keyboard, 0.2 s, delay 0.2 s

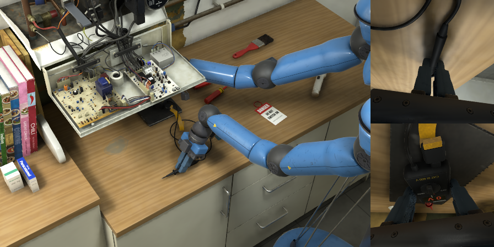R -109 1470 1577, -44 87 21, -44 0 -90, 61. L -5 1493 1241, -41 87 -28, 57 0 -82, 11. Camera 2312, 0 72 70, 100 -1 0

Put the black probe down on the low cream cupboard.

R> z25 L> z23
